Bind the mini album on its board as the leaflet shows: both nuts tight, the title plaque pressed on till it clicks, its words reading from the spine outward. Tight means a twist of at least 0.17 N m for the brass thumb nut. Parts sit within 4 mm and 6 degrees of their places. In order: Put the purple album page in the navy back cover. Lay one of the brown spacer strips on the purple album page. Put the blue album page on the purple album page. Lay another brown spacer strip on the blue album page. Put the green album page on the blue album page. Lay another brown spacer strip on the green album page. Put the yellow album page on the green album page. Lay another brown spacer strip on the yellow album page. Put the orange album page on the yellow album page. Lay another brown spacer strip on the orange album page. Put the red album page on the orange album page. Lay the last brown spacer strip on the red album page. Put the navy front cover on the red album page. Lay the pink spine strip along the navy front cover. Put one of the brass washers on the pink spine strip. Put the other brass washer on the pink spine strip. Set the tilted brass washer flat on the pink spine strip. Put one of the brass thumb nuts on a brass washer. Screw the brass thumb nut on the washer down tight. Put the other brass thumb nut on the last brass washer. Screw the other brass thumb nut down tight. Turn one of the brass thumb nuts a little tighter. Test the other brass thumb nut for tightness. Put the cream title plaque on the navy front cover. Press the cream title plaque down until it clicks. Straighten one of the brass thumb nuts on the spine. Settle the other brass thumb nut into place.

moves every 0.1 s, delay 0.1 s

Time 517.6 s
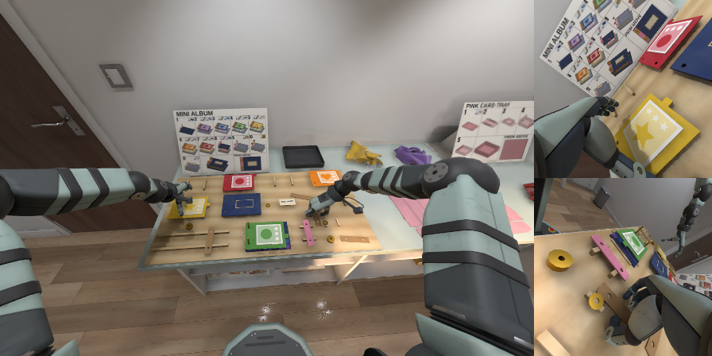C545 R549649347500600500401500488020t514517591i514562592m506537562r492533555e583553301 L424635355500600502507502400081t513522596i518399597m503398598r489398595e406540280

hold
hold
hold
R500500499
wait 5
Rt501504499i501497500
Rt501505499i501495500
Rt501505500
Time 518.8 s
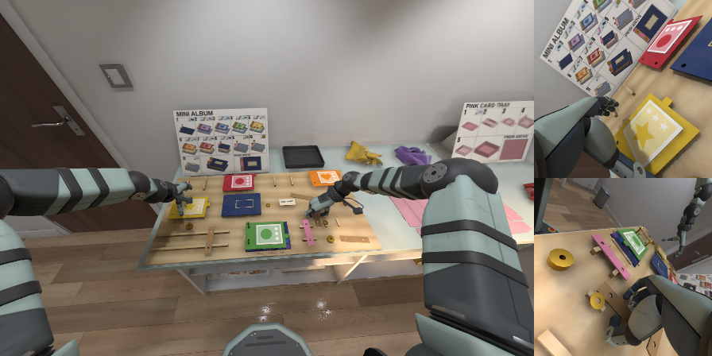C545 R550649347500600500401500488020t514517591i514562591m506537562r492533555e583554302 L424635355500600502507502400081t513522596i518399597m503398598r489398595e406540280

Ri500495500
Ri500495500
Rt500501500i500495500
Rt500502500i501495500
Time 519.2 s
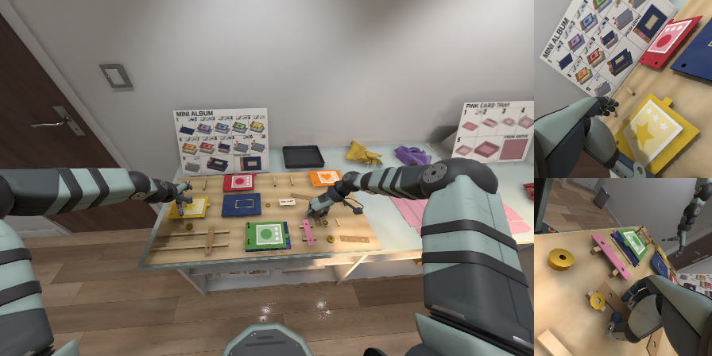C545 R550649347500600500401500488012t514522591i514556592m506537562r492533555e583553302 L424635355500600502507502400081t513522596i518399597m503398598r489398595e406540280

Rt500500499i500499500
Rt500502499i501498499m500500499r500500499
R500500499t500503498i500497498m500500497r500500498
Rr500500497
